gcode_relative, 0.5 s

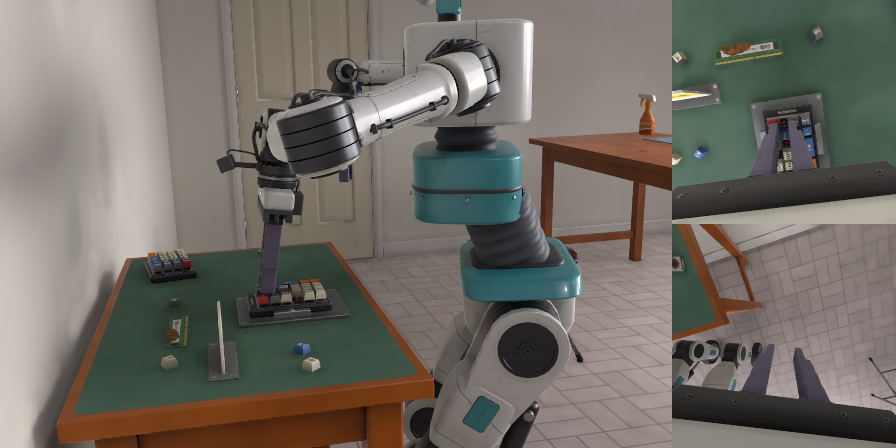R 327 -411 912, 0 0 -100, -9 -100 0, 33. L 371 227 832, 14 5 -99, 33 -94 0, 16. Base. Camera 71 1297 1181, 16 -96 -22, -99 -16 -4

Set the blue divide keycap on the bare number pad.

T2 G91 G1 X-2.3 Y-1.1 Z1.6 A-0.7 B2.3 C0.0 S22.2
